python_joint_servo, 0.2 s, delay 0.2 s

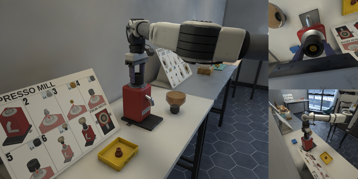R joints -27 95 89 73 85 92 145, 848 -110 212, 0 0 -100, 21 98 0, 59. Torso joints 645. Camera 524 583 471, 41 -83 -38, -90 -44 -1
arm.servo_j([-0.463, 1.661, 1.555, 1.281, 1.491, 1.611, 2.531])
arm.gripper.move(0.059)
torso.move(0.645)

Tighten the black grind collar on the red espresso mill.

arm.servo_j([-0.460, 1.664, 1.559, 1.284, 1.493, 1.613, 2.526])
arm.gripper.move(0.072)
